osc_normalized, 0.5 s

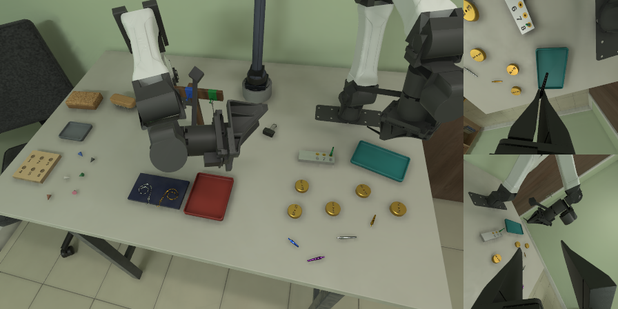R 358 73 261, -38 91 -17, 27 28 92, 70. L 245 352 129, 7 14 -99, -84 54 2, 5. Camera 752 154 671, -57 -21 -80, -24 97 -8

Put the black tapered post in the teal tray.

[0.000, 0.000, 0.000, 0.000, 0.000, 0.000, -0.86, -0.090, 0.217, -0.366, 0.394, 0.160, 0.100, 1.00]
